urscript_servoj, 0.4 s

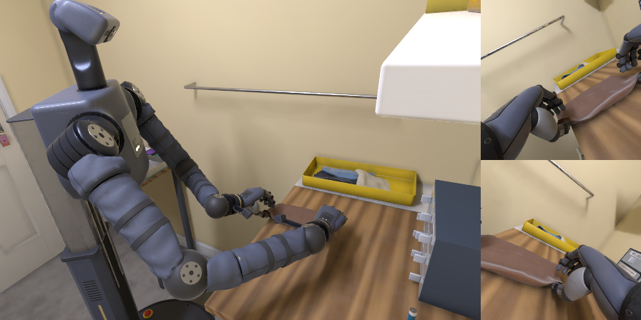R joints 35 32 -41 69 105 -32 -59, 656 -144 167, 29 46 -84, 65 55 52, 24, tips 15 27 124, 21 67 125, 4 67 125, -12 67 122, -28 69 109. L joints 28 -2 -73 86 -43 -106 101, 504 -16 167, 52 18 -83, -64 -57 -52, 24, tips 15 -27 124, 21 -66 125, 4 -67 125, -13 -67 122, -27 -69 109. Torso joints 808. Base. Camera 324 -817 768, 11 89 -44, 98 -16 -8
servoj([0.6145, 0.5559, -0.7143, 1.1961, 1.8362, -0.5552, -1.0271]) # right
rq_move(191) # right
set_thumb([0.015, 0.027, 0.124]) # right
set_index([0.021, 0.067, 0.125]) # right
set_middle([0.004, 0.067, 0.125]) # right
set_ring([-0.012, 0.067, 0.122]) # right
set_little([-0.028, 0.069, 0.109]) # right
servoj([0.4968, -0.0275, -1.2775, 1.4948, -0.7539, -1.8518, 1.7664]) # left
rq_move(191) # left
set_thumb([0.015, -0.027, 0.124]) # left
set_index([0.021, -0.066, 0.125]) # left
set_middle([0.004, -0.067, 0.125]) # left
set_ring([-0.013, -0.067, 0.122]) # left
set_little([-0.027, -0.069, 0.109]) # left
set_torso([0.808])
set_base([0.000, 0.000, 0.0000])

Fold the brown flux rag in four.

servoj([0.5802, 0.6028, -0.6950, 1.2478, 1.8522, -0.5608, -1.0267]) # right
rq_move(185) # right
set_thumb([0.015, 0.026, 0.124]) # right
set_index([0.021, 0.068, 0.125]) # right
servoj([0.5285, -0.0341, -1.3587, 1.5046, -0.7198, -1.9007, 1.8005]) # left
rq_move(185) # left
set_thumb([0.015, -0.026, 0.124]) # left
set_index([0.021, -0.067, 0.125]) # left
set_middle([0.004, -0.068, 0.125]) # left
set_ring([-0.012, -0.067, 0.122]) # left
set_base([0.000, 0.000, -0.0004])
